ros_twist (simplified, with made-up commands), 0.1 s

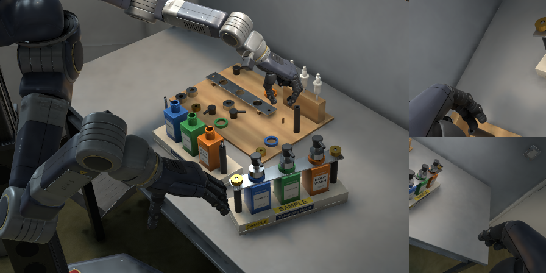R 271 -521 384, 0 0 -100, 98 20 0, 96, tips 15 -12 123, 21 106 124, 4 106 125, -13 107 122, -28 104 102. L 608 45 152, -1 -1 -100, -97 24 0, 27, tips 15 -26 124, 24 -68 125, 6 -68 125, -10 -40 66, -22 -40 59. Base. Camera 212 -1287 1160, 10 77 -63, 98 -19 -7

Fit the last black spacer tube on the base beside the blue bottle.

right_twist: {linear: {x: 0.000, y: 0.000, z: 0.000}, angular: {x: 0.00, y: 0.00, z: 0.00}}
right_gripper: {position: 0.096}
right_thumb: {thumb_x: 0.000, thumb_y: 0.000, thumb_z: 0.000}
right_index: {index_x: 0.000, index_y: 0.000, index_z: 0.000}
right_middle: {middle_x: 0.000, middle_y: 0.000, middle_z: 0.000}
right_ring: {ring_x: 0.000, ring_y: 0.000, ring_z: 0.000}
right_little: {little_x: 0.000, little_y: 0.000, little_z: 0.000}
left_twist: {linear: {x: 0.156, y: 0.093, z: -0.054}, angular: {x: 0.02, y: 0.00, z: -0.20}}
left_gripper: {position: 0.027}
left_thumb: {thumb_x: 0.000, thumb_y: 0.000, thumb_z: 0.000}
left_index: {index_x: 0.000, index_y: 0.000, index_z: 0.000}
left_middle: {middle_x: 0.000, middle_y: 0.000, middle_z: 0.000}
left_ring: {ring_x: 0.000, ring_y: 0.000, ring_z: 0.000}
left_little: {little_x: 0.000, little_y: 0.000, little_z: 0.000}
cmd_vel: {linear: {x: 0.000, y: 0.000}, angular: {z: 0.00}}
